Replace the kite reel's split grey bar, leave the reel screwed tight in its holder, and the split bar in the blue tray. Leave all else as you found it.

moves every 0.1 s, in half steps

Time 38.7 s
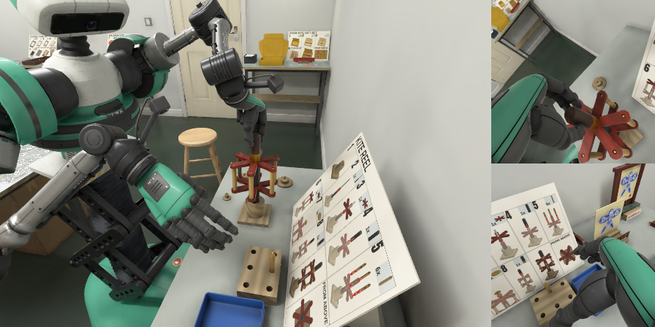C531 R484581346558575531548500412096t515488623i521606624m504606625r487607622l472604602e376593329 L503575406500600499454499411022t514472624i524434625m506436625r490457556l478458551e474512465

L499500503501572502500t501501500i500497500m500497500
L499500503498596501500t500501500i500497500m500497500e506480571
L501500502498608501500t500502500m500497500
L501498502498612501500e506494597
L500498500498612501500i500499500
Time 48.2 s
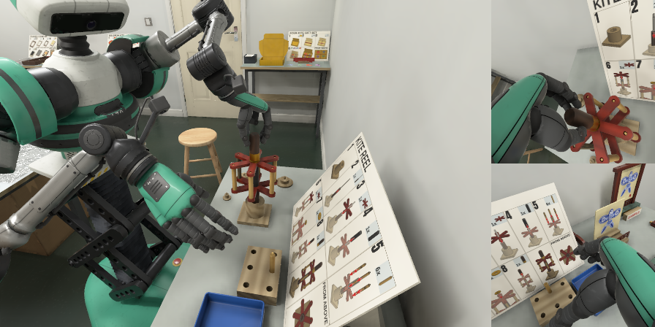C531 R484581346558575532548500412096t515488623i521606624m504606625r487607622l472604602e376593329 L503575406499600500409499459029t515476625i524432626m506432626r490458557l478459552e475508479

L500498500498614501500t500501500l501503504
L501498497498614501500l501501505e504524606
L499500498498612501500t500499500r500500502
L499500498498610501500r500500502l500500503e501542589
L502498499497606502500r500500502
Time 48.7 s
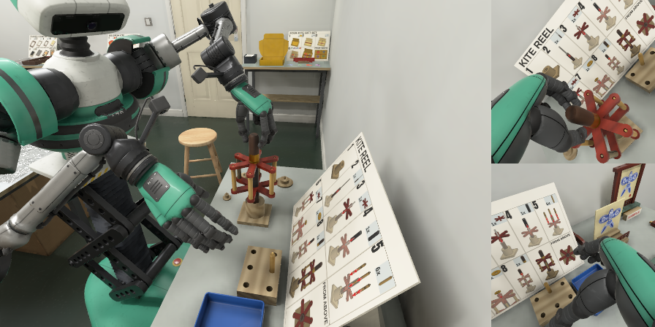C531 R484581346558575532548500412096t515488623i521606624m504606625r487607622l472604602e376593328 L503575406499600502418498557031t515476625i524430626m506431626r490460563l479461558e476515504

L502498499497600502500r500500502
L502498499496596500500r500500502l500500501
L502498496496594500500
L502498496497594502500e522570486
L502498496499598503500
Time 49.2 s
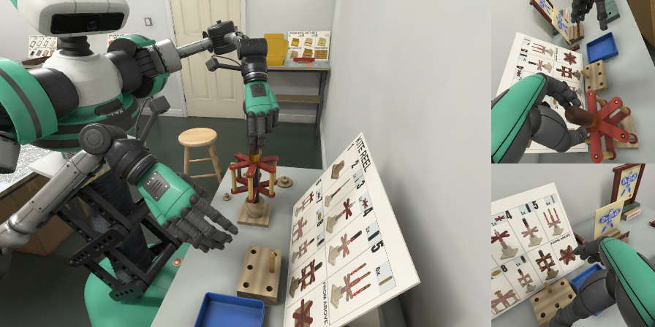C531 R484581346558575531548500412096t515488623i521606624m504606625r487607622l472604602e376593329 L503574405501600501493499600031t515476625i524430626m506431626r490460566l478461560e479530509

L502500499499606503500
L501498497498604501500t500494500i500507500m500506500
L498498497498592501500
L497498499499566503500t500495500i499507500m500506500
L497500499501532502500i499503499m500502499
